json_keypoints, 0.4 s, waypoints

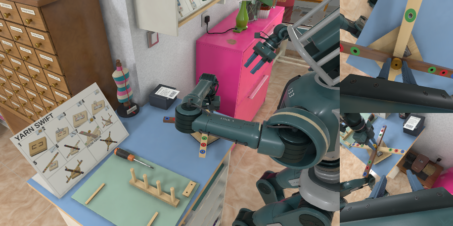R 401 -247 237, 38 52 -77, 81 -59 0, 55. L 454 38 88, 0 0 -100, 86 52 0, 29. Base. Camera -50 834 909, 52 -57 -64, -77 -64 -6
{"right": {"points": [356.0, -309.1, 329.5, 371.3, -224.8, 237.5, 431.7, -268.9, 237.5]}, "left": {"points": [454.5, 38.0, 207.8, 475.3, 50.8, 87.8, 433.4, 25.5, 87.8]}, "base": [0.0, 0.0, 0.000]}

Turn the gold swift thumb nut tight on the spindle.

{"right": {"points": [355.8, -309.0, 329.7, 371.1, -224.7, 237.7, 431.5, -268.9, 237.7]}, "left": {"points": [455.0, 37.6, 207.0, 458.4, 69.9, 87.2, 450.2, 6.5, 86.9]}, "base": [-0.1, 0.0, 0.000]}
